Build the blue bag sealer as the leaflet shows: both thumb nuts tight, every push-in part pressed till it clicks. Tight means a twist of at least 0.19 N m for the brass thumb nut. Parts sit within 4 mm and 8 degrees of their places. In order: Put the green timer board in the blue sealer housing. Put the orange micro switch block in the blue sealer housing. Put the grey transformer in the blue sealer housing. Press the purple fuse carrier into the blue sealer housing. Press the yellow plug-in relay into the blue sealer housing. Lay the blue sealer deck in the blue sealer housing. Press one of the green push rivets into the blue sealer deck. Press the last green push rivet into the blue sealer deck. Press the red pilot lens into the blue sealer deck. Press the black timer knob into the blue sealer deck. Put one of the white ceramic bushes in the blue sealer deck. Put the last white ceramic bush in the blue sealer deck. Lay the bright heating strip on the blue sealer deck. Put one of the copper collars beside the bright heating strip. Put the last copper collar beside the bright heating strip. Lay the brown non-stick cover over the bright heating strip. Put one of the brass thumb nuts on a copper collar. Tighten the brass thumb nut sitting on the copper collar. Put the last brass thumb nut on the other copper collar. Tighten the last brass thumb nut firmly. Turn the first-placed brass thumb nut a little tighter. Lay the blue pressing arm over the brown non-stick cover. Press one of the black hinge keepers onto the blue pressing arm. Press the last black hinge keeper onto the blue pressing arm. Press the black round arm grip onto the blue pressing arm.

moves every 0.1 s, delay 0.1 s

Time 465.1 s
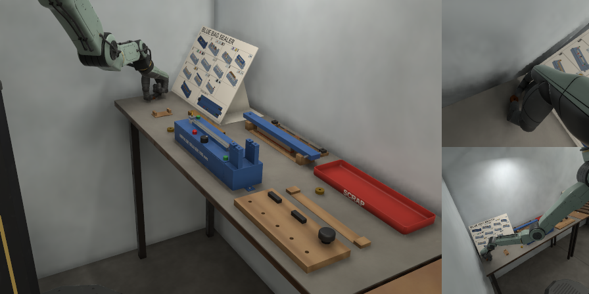C525 R434667710499600500550500587005t523538628i524572630m508552581r487550572e411588599

R500498500
Ri501496499m500501499
R500498500t500504499i501495498m500501498r500501498
R500497500t500505499m500501497
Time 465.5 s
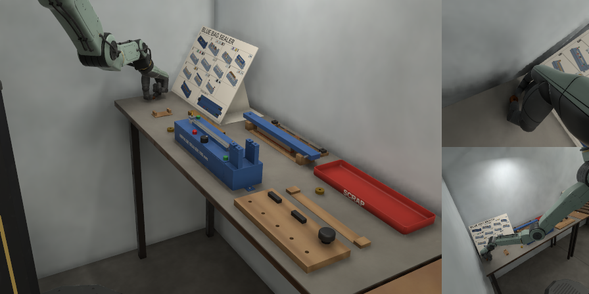C525 R434667710499600500550500587006t523538628i524572630m508553580r487550572e411588599

R500494500m500500497r500501497
R500491500i501495498m500500497
R500482500r500501498
R501474498
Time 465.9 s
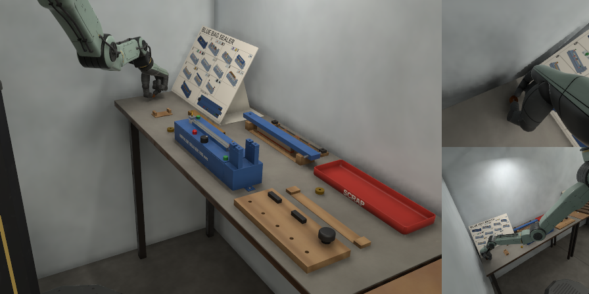C525 R434664710499600500550500587006t522538629i524571630m508553577r487551568e411589598

R507475486499502500500
R513481472499504500500
R517486461499505500500
R521489454499505501500
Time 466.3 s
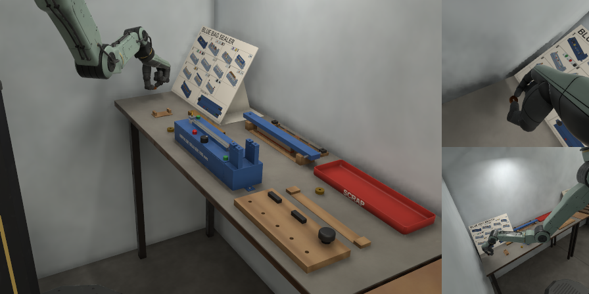C525 R438653702500600500553500585006t522538629i525571630m508553576r487552568e411595591

R522491452499506501500
R523491451499507500500
R523491451498506500500
R523491451498506501500
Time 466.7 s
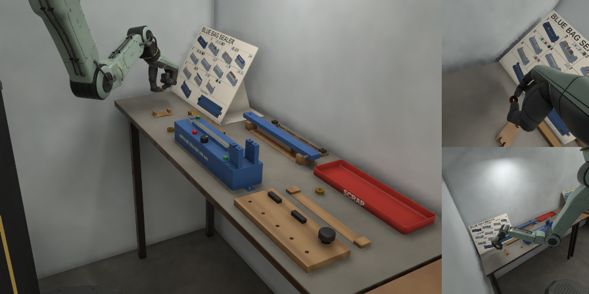C525 R448649681499600500561500579006t522538629i525571630m508553576r487552568e411604574

R523491451498507501500
R523490451498506500500
R522490451498506500500
R522491451498507500500
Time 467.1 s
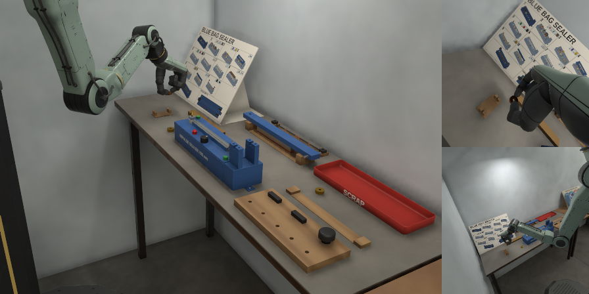C525 R458644659498600500568502573006t522538629i525571630m508553576r487552568e411609559

R523491451498507500500
R523491451498506500500
R523490451499506501500
R523490451499507501500
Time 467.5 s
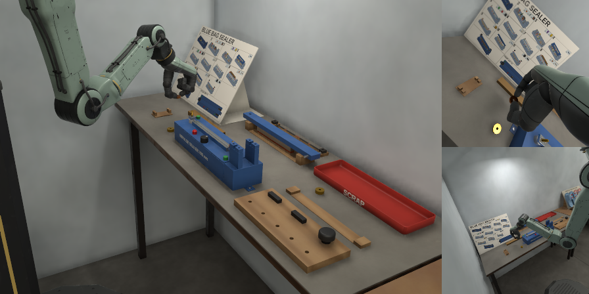C525 R467640638497600499575503567006t522538629i525571630m508553576r487552568e409612547

R523491451498507500500
R522494452498506500500
R518500461498505500500
R514507472499504500500
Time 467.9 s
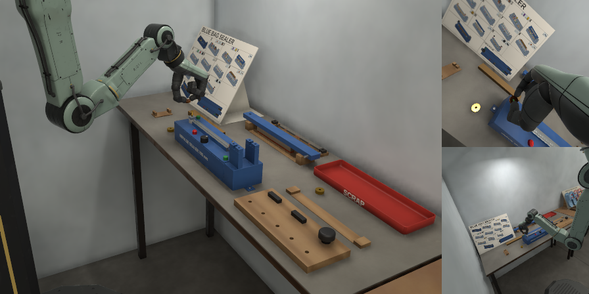C525 R477636617496600498581504559006t522538629i525571630m508553576r487552568e406613539

R508507484
Rt501506498m500501499
hold
hold
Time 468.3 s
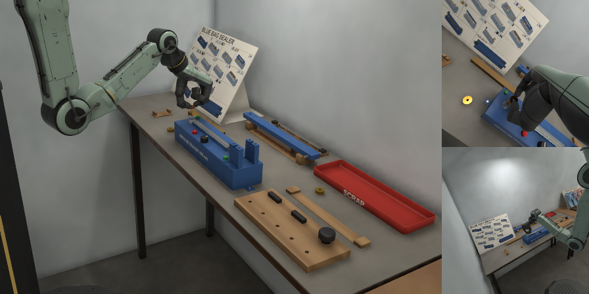C525 R480638611496600498582504557006t522538629i525571630m508554576r487552568e403613536

hold
R501501499503501502500
R501503497506501504500
R501503497506500504500
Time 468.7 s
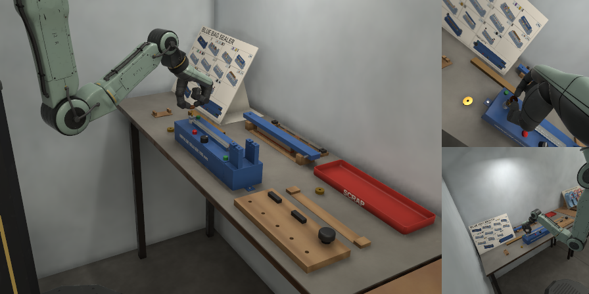C525 R480638611494600501582504557006t522538629i525571630m508554575r487552568e403613536

R501502498505500503500
R501503499
R500504500
R500504501
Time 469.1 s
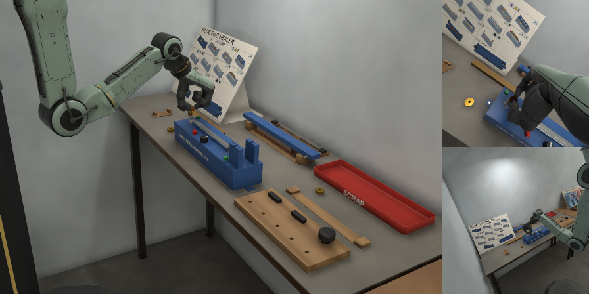C525 R480640611490599507582504557006t522538629i525571630m508554575r487552568e402613534

R500504500
hold
hold
R500500500
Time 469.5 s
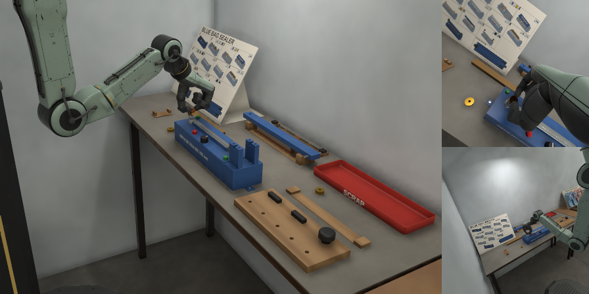C525 R480641611490599507582504557006t522538629i525571630m508554575r487552568e402613534

hold
hold
R500503500
R500506500
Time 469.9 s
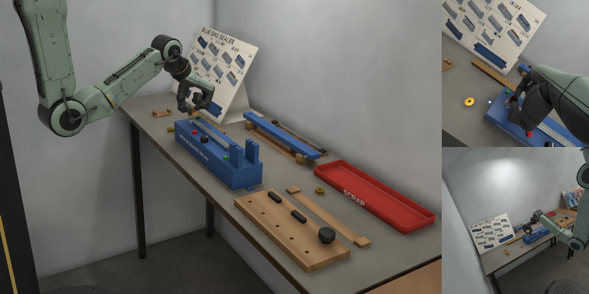C525 R480641611490599507582504557006t522538629i525571630m508554575r487552568e402613534

R500507500
R500506500
R500504500
hold
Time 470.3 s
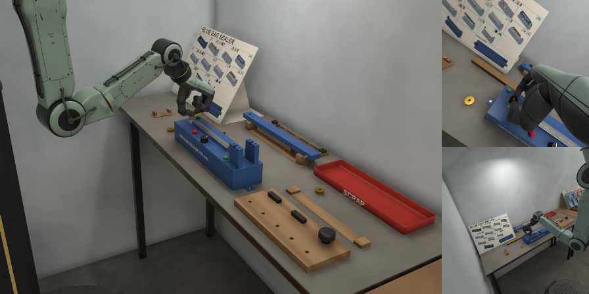C525 R480644611490599507582504557006t522538629i525571630m508554575r487552568e401613533

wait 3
Rt501503499i500498499
Rt499500500i500499500
Rt500499500i500501500
hold
